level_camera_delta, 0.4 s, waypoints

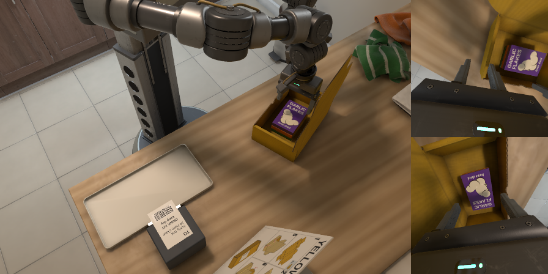R 239 846 677, 0 100 0, -80 0 59, 92. L 292 857 812, 28 94 -20, -59 0 -81, 40. Base. Camera 1825, -4 83 55, 100 5 0

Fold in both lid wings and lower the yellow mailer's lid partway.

R486497478509521495468 L506497503490479512520 B500500500
